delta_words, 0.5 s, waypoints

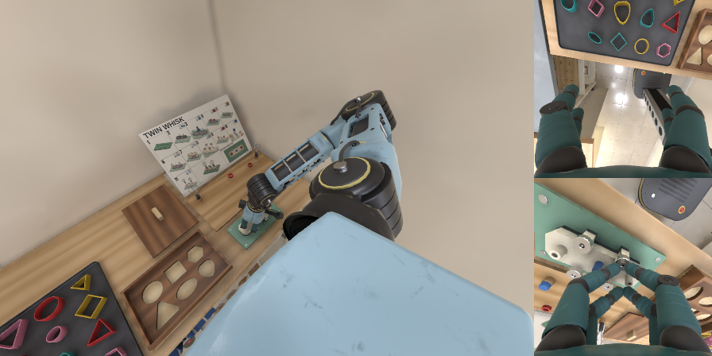R -59 615 301, -22 98 5, -23 0 -97, 4, tips 18 -11 131, 19 10 131, -19 6 130, -19 -6 129. L -431 399 -225, 0 100 0, 56 0 83, 112, tips 19 66 131, 19 -66 131, -19 -66 131, -19 66 131. Base. Head -56 51. Camera 687, 0 77 64, 100 0 0

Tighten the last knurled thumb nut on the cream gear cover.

R right 7 up 4 near 18 ccw 66 close 1t500501500i500500500m500503501r500497501 L right 1 tipaway 0 B500500500
